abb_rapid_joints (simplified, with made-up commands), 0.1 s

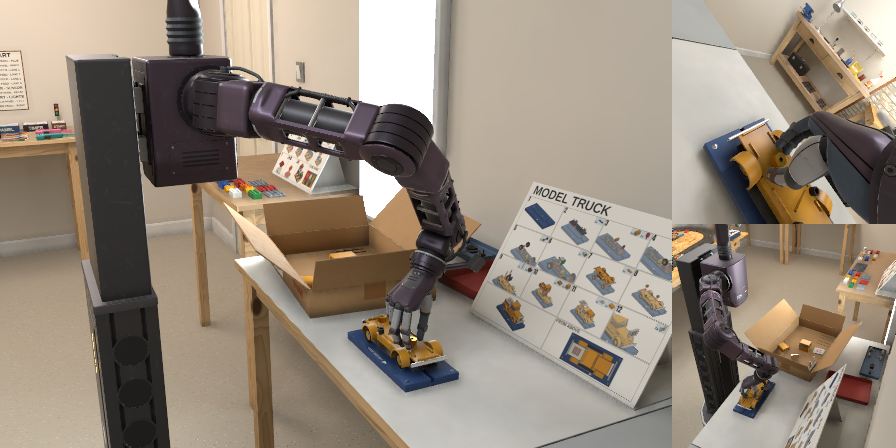R joints 84 54 -129 93 95 -82 -163, 336 -340 57, 1 0 -100, -94 -35 0, 25, tips 13 20 105, 20 58 106, 5 58 105, -8 34 55, -18 33 50. Torso joints 747. Base. Camera -217 -1262 575, 39 88 -28, 91 -41 -1
MoveAbsJ [83.5,54.3,-128.5,93.0,95.2,-81.6,-163.2], v10, fine, tool0;
g_MoveTo 25.3;
Set_thumb [12.6,20.3,104.8];
Set_index [19.8,58.3,105.6];
Set_middle [5.4,58.1,105.2];
Set_ring [-8.3,33.9,55.1];
Set_little [-18.2,33.1,50.0];
Set_torso [747.3];
Set_base [0.0,0.0,0.0];

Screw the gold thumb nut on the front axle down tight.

MoveAbsJ [83.3,54.3,-128.3,92.6,95.8,-81.5,-162.9], v20, fine, tool0;
g_MoveTo 19.2;
Set_thumb [12.6,26.3,104.8];
Set_index [19.8,52.3,105.6];
Set_middle [5.4,53.1,105.2];
Set_ring [-8.3,33.9,54.9];
Set_little [-18.1,33.1,49.8];
